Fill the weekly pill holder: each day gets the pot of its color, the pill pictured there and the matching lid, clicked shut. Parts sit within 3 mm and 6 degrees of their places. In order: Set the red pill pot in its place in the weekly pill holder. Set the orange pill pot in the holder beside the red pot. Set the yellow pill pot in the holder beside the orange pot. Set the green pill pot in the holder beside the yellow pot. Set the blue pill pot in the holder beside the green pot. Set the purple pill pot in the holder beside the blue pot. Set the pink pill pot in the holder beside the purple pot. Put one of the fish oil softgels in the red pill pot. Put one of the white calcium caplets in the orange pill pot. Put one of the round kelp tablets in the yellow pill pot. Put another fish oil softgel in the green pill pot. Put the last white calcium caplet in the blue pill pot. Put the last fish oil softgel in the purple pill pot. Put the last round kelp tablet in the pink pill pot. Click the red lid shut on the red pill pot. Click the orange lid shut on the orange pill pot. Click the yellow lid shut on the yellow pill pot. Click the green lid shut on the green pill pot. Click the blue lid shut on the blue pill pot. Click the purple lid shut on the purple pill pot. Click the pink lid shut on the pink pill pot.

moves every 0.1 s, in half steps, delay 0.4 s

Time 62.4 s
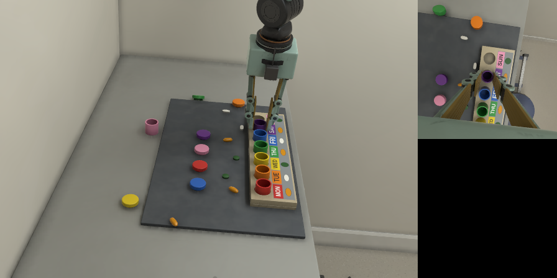C533 R548675556500599513600501495036e583487503

R500506494
R498506494
R498506494
R499506496
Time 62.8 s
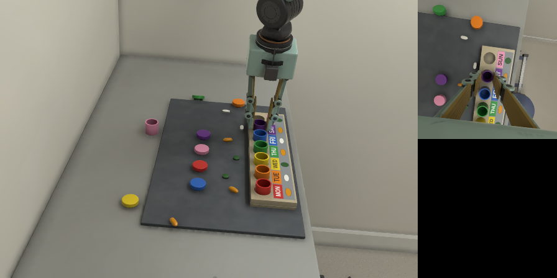C533 R547675556500599513600501495036e583487502

R499506498
R501506502
R501506504
R501506504
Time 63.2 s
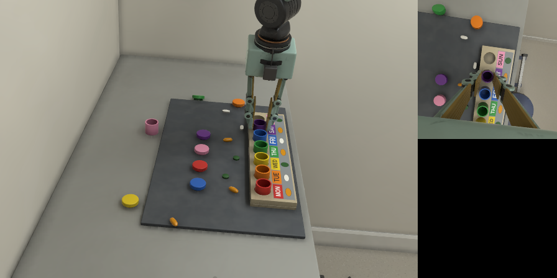C533 R547675556501599513600500495036e582487502

R501506502502498499500
R500506500
R500504500
hold
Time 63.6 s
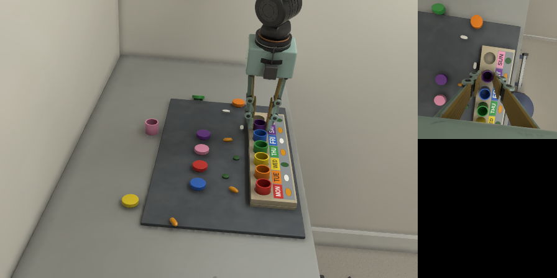C533 R547675556500599511600500495036e583487503

R500506500499502498500
hold
hold
R500504500
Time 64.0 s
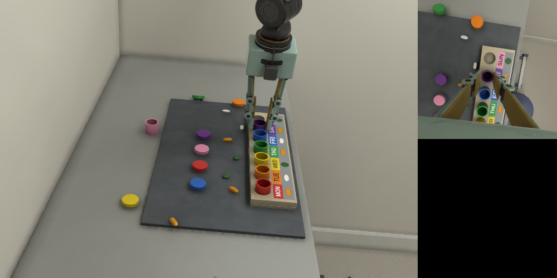C533 R547675556500599512600500495036e583487503

hold
R499506504500500500500
hold
hold
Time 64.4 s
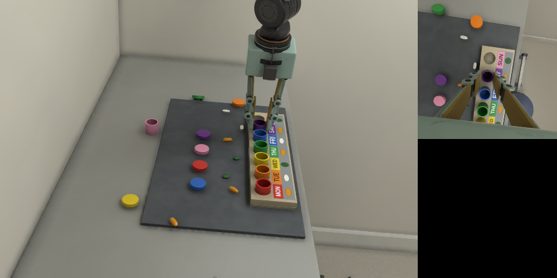C533 R547675556501599512600500495036e582487503

R500504506
R501504508
R503504508
R505506507
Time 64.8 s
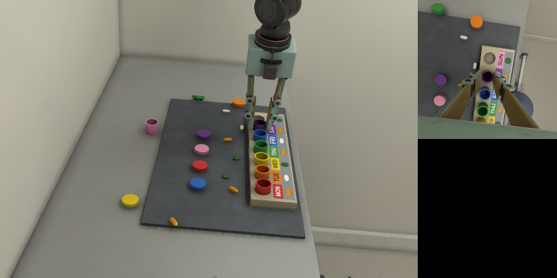C533 R547675556501599511600500494036e583487503

hold
R504504505
R503506501500500500500
R502506499
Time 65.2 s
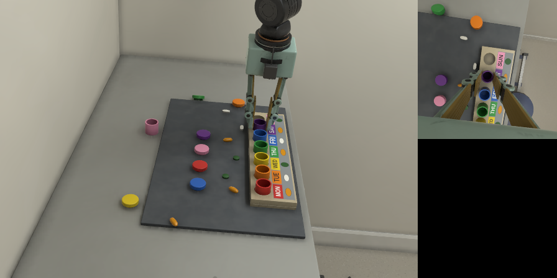C533 R547675557500599511600500495036e583487504

R502506499498500501500
R499506498
R499502498498498501500
R497500497
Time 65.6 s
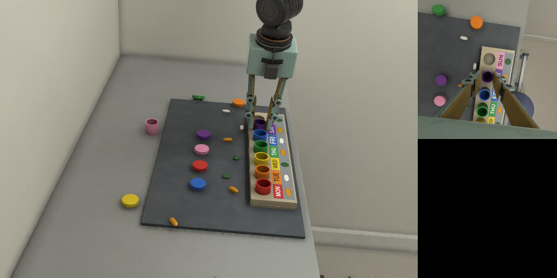C533 R548675557500599511600501495035e583487504

hold
R497502499
R498504501
R500506500
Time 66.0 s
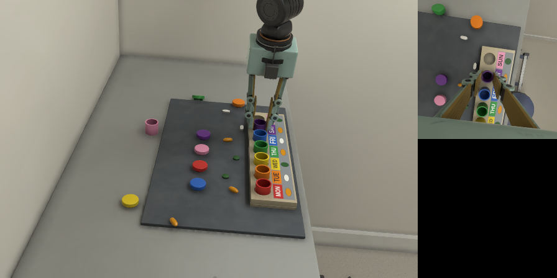C533 R548675557499599511600501495035e584487504

R495506498
hold
R497506497
R499506498
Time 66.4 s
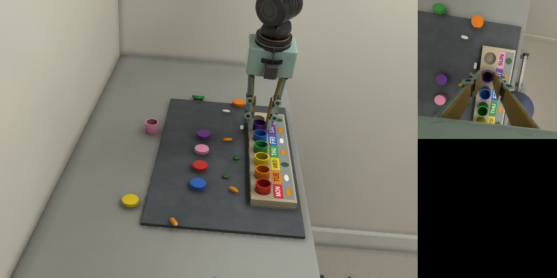C533 R547675556500599511600501495035e583487504

R500506500498502501500
hold
hold
hold
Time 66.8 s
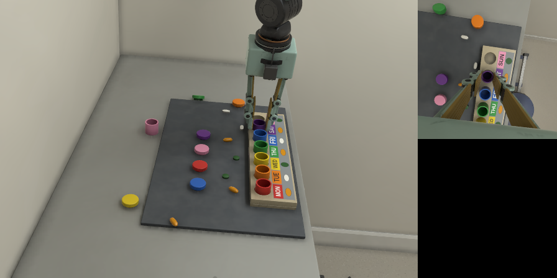C533 R547675556499599511600501495035e583487503

R502506499500500500500
R500506500
R499506498
R498506501
R501506502
